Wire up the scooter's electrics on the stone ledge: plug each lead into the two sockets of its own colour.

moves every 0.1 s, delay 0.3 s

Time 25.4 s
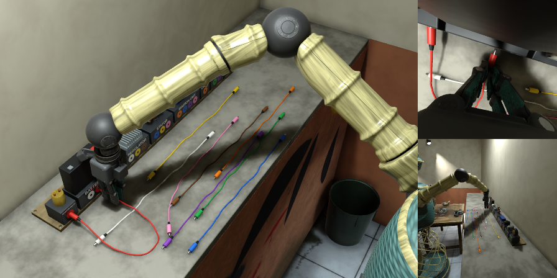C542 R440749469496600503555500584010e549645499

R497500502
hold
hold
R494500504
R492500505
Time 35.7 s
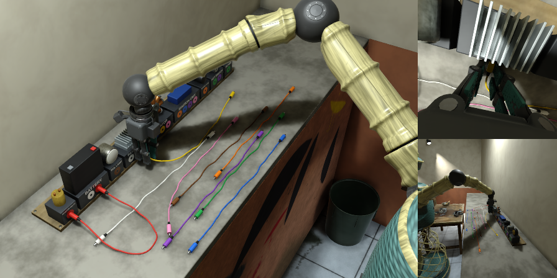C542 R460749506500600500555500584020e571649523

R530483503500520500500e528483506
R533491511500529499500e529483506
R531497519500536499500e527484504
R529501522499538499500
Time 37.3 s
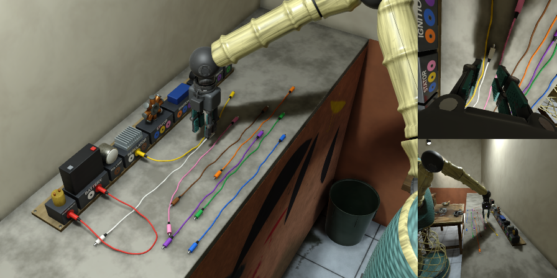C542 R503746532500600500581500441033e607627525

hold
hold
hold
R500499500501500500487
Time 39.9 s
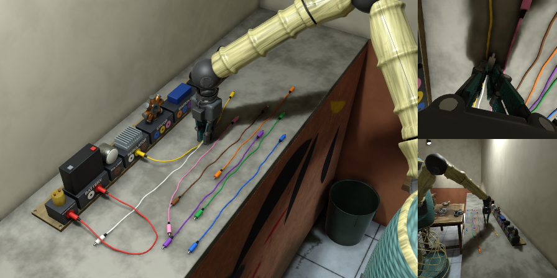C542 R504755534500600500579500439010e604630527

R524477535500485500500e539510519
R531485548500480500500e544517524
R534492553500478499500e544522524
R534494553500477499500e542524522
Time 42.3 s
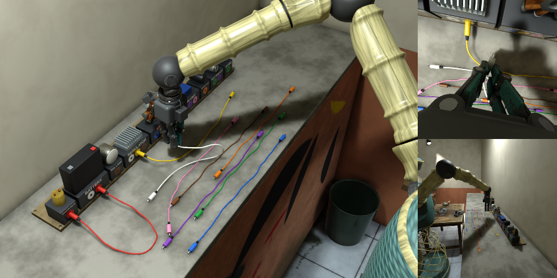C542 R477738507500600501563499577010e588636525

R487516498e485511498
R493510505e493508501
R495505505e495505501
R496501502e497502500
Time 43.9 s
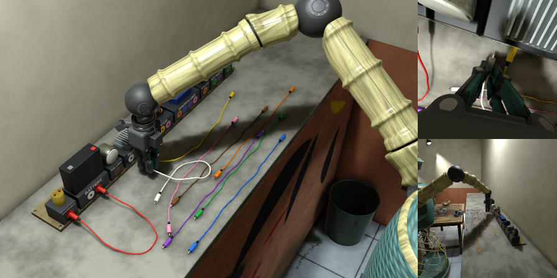C542 R462748496499600500555500584010e570642518

R496500503
R492501506
R490501506
R491500505
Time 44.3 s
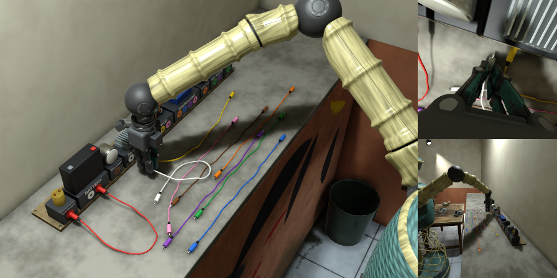C542 R462748496499600500555500584010e570642518

R492499504
R493499504
R494500503
hold
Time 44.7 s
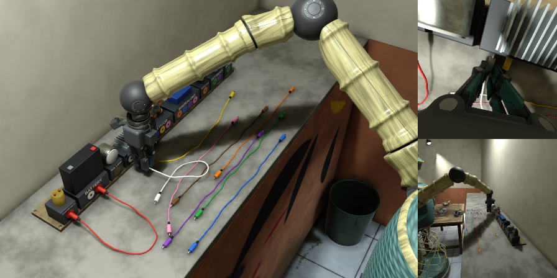C542 R458749499499600500555500584010e568644518

hold
R494500503
R492500505
R490500505e496505500
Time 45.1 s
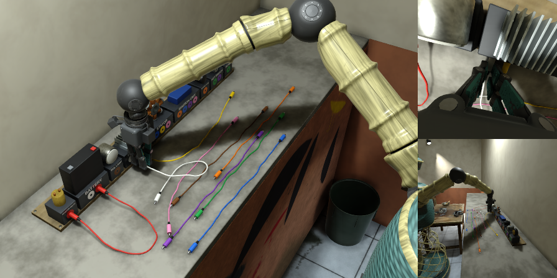C542 R457748500500600500555500584010e566645517

R490501506e496505500
R490501506e497503500
Re499501500
R490501506
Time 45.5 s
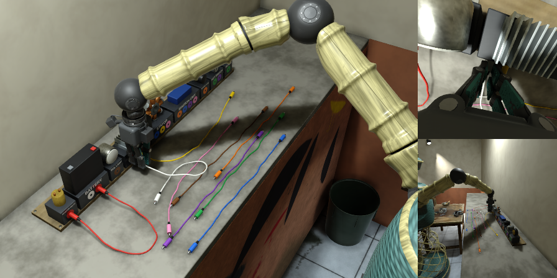C542 R456748500501600500555500584010e565646517

hold
R491501505
R495500503
R500500500501500502510
R501500499
hold
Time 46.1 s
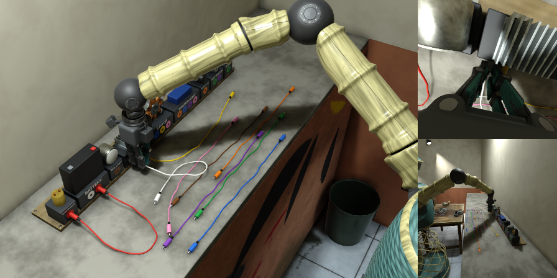C542 R456748500501600500555500584010e565647517

hold
R501497499
R503489498
R508481498500501500512e512490502
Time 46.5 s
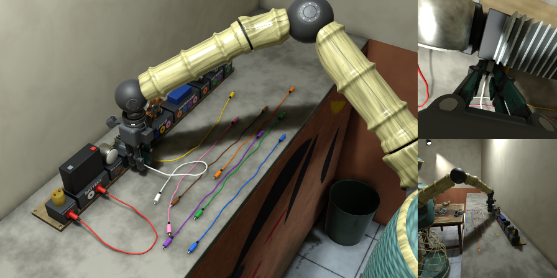C542 R456749500500600500555500584020e566645517

R521479506500506500500e524486508
R534484519500512500500e534485513
R539491535500518500500e539488517
R538498546500522500500e538493519
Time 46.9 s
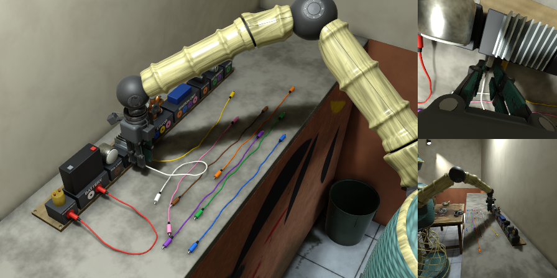C542 R459743500499600500556500583025e572641518

R536501550500523500500e537496519
R537501551500523499500e537498517
R538500550500523499500e536499515
R537500550500523499500e535499514
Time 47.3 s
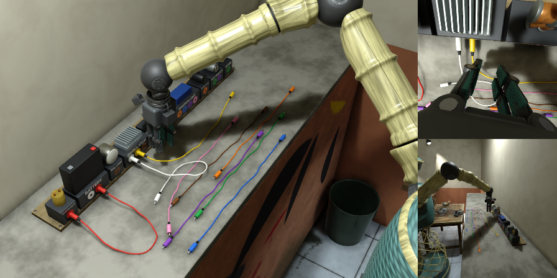C542 R473740513499600501574500567032e585638524

R536500550500523500500e534500513
R536500551500524500500e534501512
R537500551500524499500e532502510
R537499550500523499500e530503509
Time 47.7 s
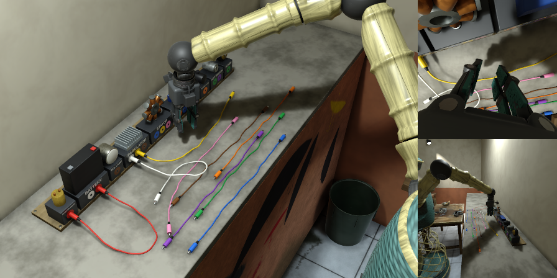C542 R489740535499600500593500538032e601637531

R536500549501522499500e529504508
R536500549501522499500e527504508
R535503548500521500500e524505507
R531506543500518500500e519506506
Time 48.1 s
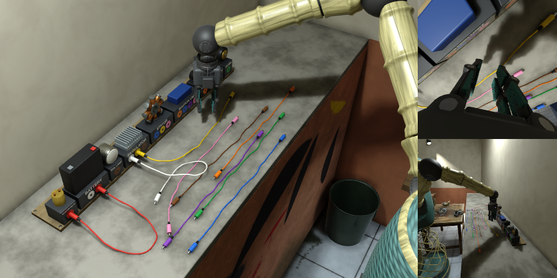C542 R506741557500600500600500502032e616638536

R522511531501512499500e511508506
R513512518501506499500
R506511509
R503507504
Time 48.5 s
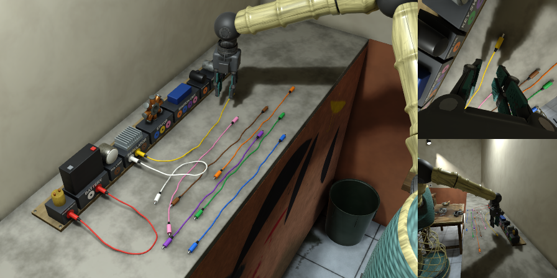C542 R521743578499600499596500472032e627641540

R501502500501500500500
hold
hold
hold
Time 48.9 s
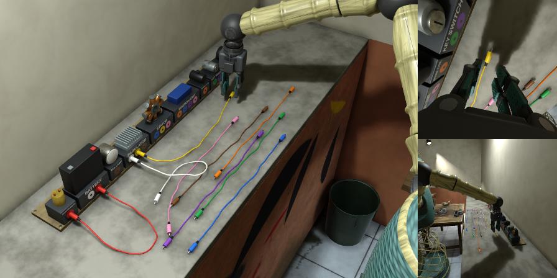C542 R525748584500600500594500467032e629644542

hold
R496507502500502500488
R493515505500505500500
R494518504
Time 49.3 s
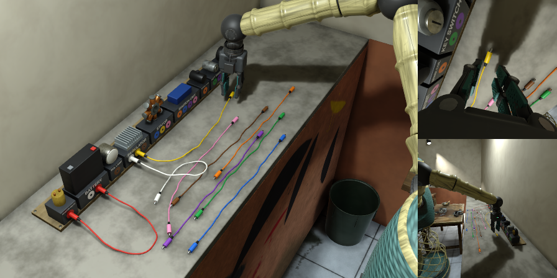C542 R525748583500600500594500467032e629644542

R497516501
R500512499e498507504
R501508499
hold
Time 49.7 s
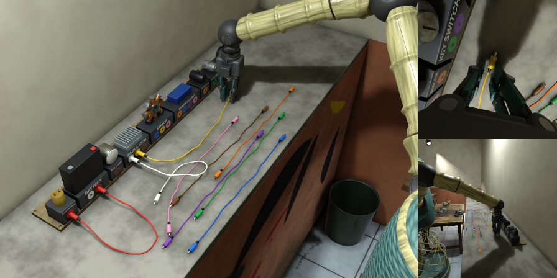C542 R523754585500600500593500463020e624645542

hold
R500502499500501500479
hold
hold
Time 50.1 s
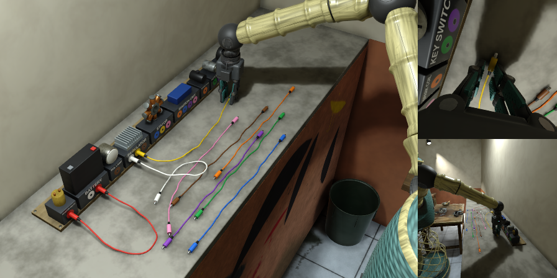C542 R523756585500600500593500462020e624647543

hold
hold
hold
R500490500
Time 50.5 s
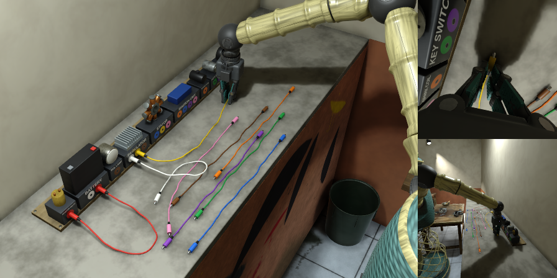C542 R523756585500600500592500462010e624647543

R499479497500498500500
R494470483500490500500e506489494
R488469466501481500500e504488493
R483476453501473499500e499489493
